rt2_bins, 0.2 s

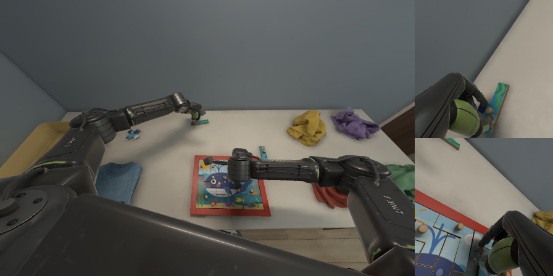R 379 -44 36, 0 -14 -99, 100 -1 0, 3, tips 15 32 125, 16 56 126, 6 44 70, -10 41 62, -21 39 56. L 605 205 34, 1 0 -100, -98 22 -1, 8, tips 15 -31 124, 15 -64 125, 6 -44 74, -10 -40 66, -21 -39 59. Base. Camera 94 19 605, 57 14 -81, 24 -97 0

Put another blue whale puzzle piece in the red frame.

0 128 129 128 128 128 128 217 128 121 127 127 136 127 128 128 129 128 128 129 128 128 129 128 128 125 128 128 128 248 128 125 128 128 131 128 128 128 128 128 128 128 128 128 128 128 128 128
